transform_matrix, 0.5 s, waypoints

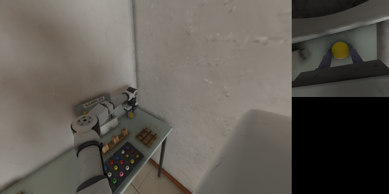R 813 -348 12, 17 4 -98, 19 -98 0, 52. Base. Camera 241 -56 551, 67 -54 -51, -62 -78 0
matrix: 0.967 0.190 0.170 0.813 0.187 -0.982 0.036 -0.348 0.174 -0.003 -0.985 0.012; gripper: 0.052
base: 0.000 0.000 0.000

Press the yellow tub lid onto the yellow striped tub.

matrix: 0.966 0.190 0.177 0.789 0.188 -0.982 0.030 -0.330 0.179 0.004 -0.984 0.052; gripper: 0.042
